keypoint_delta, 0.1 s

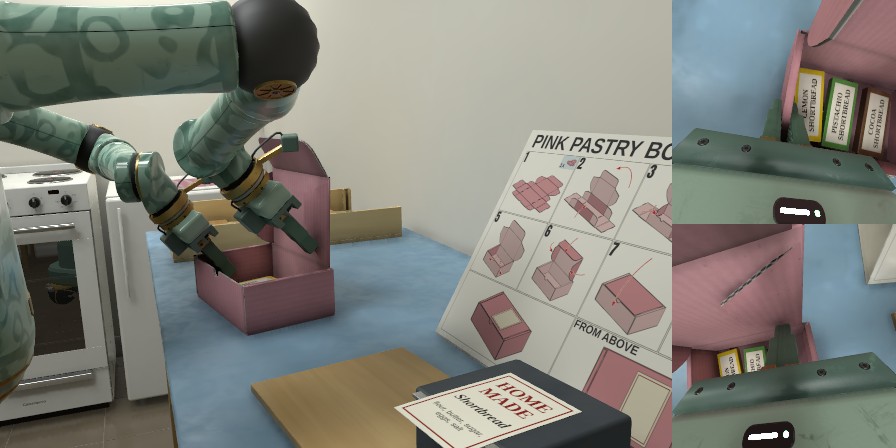R -51 211 896, 59 74 32, 49 -1 -87, 0. L -198 274 1012, 52 80 30, 50 0 -86, 9. Base. Camera 317, -1 20 98, 100 4 0

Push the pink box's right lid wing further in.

R513503510499500500499500500 L500500500496500507505500491 B500500500
